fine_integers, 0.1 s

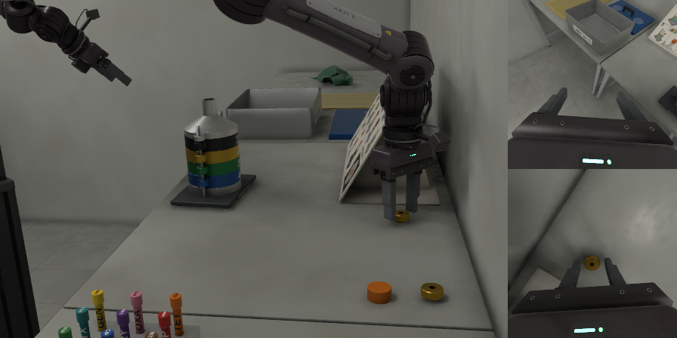R 445 -547 25, 0 0 -100, -99 16 1, 46. L 375 255 212, 70 -12 -70, -17 -99 0, 95. Base. Camera -446 -1127 438, 65 70 -30, 72 -69 -5
44455,-54746,2474,20379,-23903,-98,4636,37533,25550,21153,28310,-2424,11792,9454,0,0,0

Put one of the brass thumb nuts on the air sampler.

44527,-54882,2137,20377,-23896,-51,4636,37517,25580,21157,28303,-2420,11798,9454,9,33,-1
